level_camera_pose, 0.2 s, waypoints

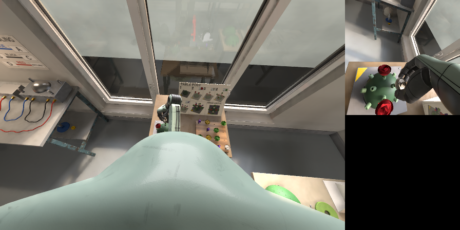R -59 819 419, 14 95 -28, -75 29 59, 35, tips 19 27 149, 31 82 150, 8 81 150, -14 51 67. Base. Camera 943, 0 87 49, 100 0 0
R485705355514595472425529559035t500500500i500500500m500500500r500500500 B500500500

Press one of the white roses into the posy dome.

R485705355514595473425528560035m500501500 B500500501
